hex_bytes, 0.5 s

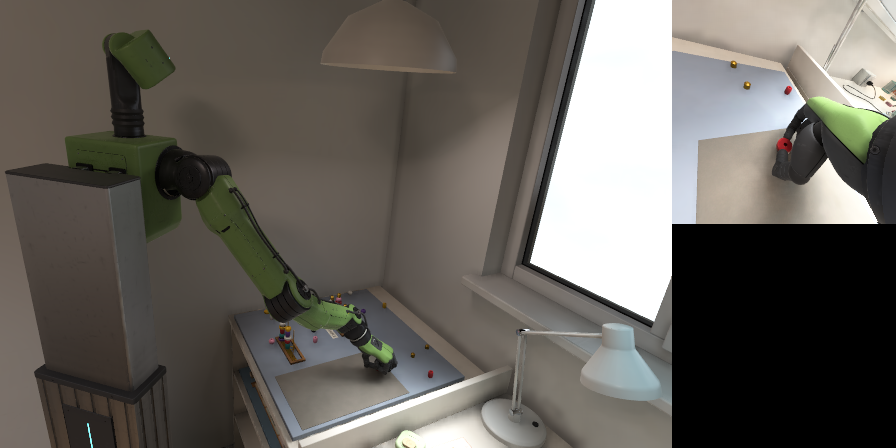R 190 838 1032, 6 99 13, 97 -3 -23, 8, tips 18 29 107, 18 62 108, 6 43 69, -10 40 61. Base. Camera 1624, 2 33 94, 100 -7 0

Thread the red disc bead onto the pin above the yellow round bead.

8345C16AC83177E68FFFF8008008008008008008008077EC7FA8077F3800800800
